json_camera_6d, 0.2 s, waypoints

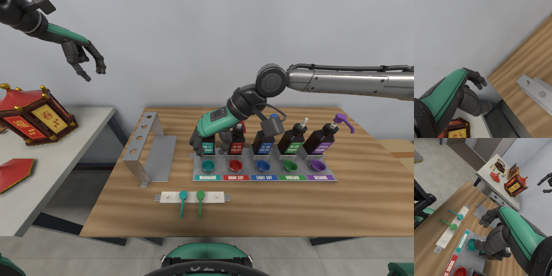R 12 36 386, 0 68 73, -100 1 0, 39, tips 15 20 124, 24 74 125, 7 74 125, -10 40 66, -22 39 60. L -367 -210 446, 1 68 73, -21 72 -66, 39, tips 15 -20 125, 24 -74 125, 6 -74 125, -10 -40 66, -21 -39 60. Base. Head 0 41. Camera 517, 0 -68 -73
{"right": {"position": [0.012, 0.036, 0.386], "rotation": [0.005, 0.735, -0.678, -1.000, 0.007, 0.000], "gripper": 0.039, "thumb": [0.015, 0.020, 0.124], "index": [0.024, 0.074, 0.125], "middle": [0.007, 0.074, 0.125], "ring": [-0.010, 0.040, 0.066], "little": [-0.022, 0.039, 0.060]}, "left": {"position": [-0.367, -0.210, 0.446], "rotation": [0.977, 0.151, -0.149, -0.212, 0.718, -0.663], "gripper": 0.039, "thumb": [0.015, -0.020, 0.125], "index": [0.024, -0.074, 0.125], "middle": [0.006, -0.074, 0.125], "ring": [-0.010, -0.040, 0.066], "little": [-0.021, -0.039, 0.060]}, "base": [0.000, 0.000, 0.000], "head": [-0.001, 0.722]}

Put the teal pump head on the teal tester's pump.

{"right": {"position": [-0.028, 0.077, 0.396], "rotation": [0.004, 0.737, -0.676, -1.000, 0.003, -0.004], "gripper": 0.038, "thumb": [0.015, 0.020, 0.124], "index": [0.024, 0.074, 0.125], "middle": [0.007, 0.074, 0.125], "ring": [-0.010, 0.040, 0.066], "little": [-0.022, 0.039, 0.060]}, "left": {"position": [-0.367, -0.210, 0.445], "rotation": [0.977, 0.151, -0.149, -0.212, 0.719, -0.662], "gripper": 0.039, "thumb": [0.015, -0.020, 0.124], "index": [0.024, -0.074, 0.125], "middle": [0.007, -0.074, 0.125], "ring": [-0.010, -0.040, 0.066], "little": [-0.021, -0.039, 0.060]}, "base": [0.000, 0.000, 0.000], "head": [-0.001, 0.722]}
